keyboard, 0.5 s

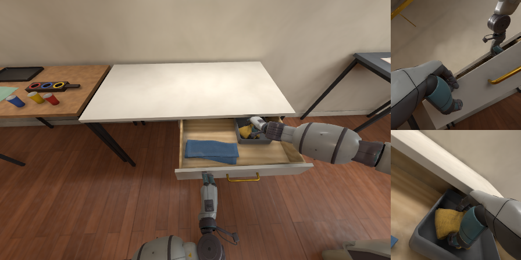R 361 712 534, -1 99 17, -1 -17 99, 56, tips 21 20 153, 30 97 155, 6 96 154. L 58 669 189, -3 71 70, 4 70 -71, 33, tips 21 -31 153, 30 -85 155, 6 -85 154. Base. Camera 748, 0 80 61, 100 0 0

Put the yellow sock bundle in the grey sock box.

R> d1 r83 s26 z2 middle 0 2 0
